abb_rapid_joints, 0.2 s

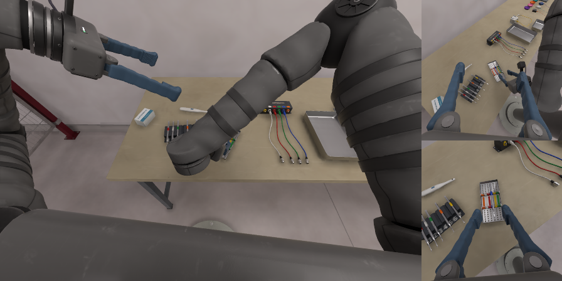R joints 112 -7 -117 124 -147 114 116, 415 8 115, 65 -26 -72, -38 -93 0, 48. L joints 65 55 -17 142 -120 107 -12, 398 153 388, 53 -59 -60, -80 -59 -12, 124. Camera 93 8 567, 59 6 -81, 11 -99 0
T_ROB_R: MoveAbsJ [111.6,-6.7,-116.5,123.6,-146.8,113.9,115.7], vmax, fine, tool0;
T_ROB_R: g_MoveTo 48.0;
T_ROB_L: MoveAbsJ [65.2,55.4,-16.7,141.7,-119.8,107.1,-11.8], vmax, fine, tool0;
T_ROB_L: g_MoveTo 124.0;

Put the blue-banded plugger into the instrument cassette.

T_ROB_R: MoveAbsJ [111.7,-6.9,-116.4,123.6,-146.6,114.1,115.6], vmax, fine, tool0;
T_ROB_R: g_MoveTo 56.4;
